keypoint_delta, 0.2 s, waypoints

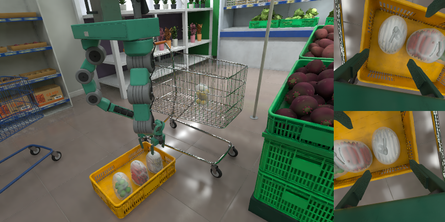R -141 932 1174, -12 98 13, 70 -1 71, 104. L -231 933 1261, 13 98 -12, -70 0 -71, 104. Base. Camera 1220, -3 45 89, 100 7 0

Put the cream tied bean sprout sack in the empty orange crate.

R502448496501500500501500500 L496447502500501500500501500 B500500500
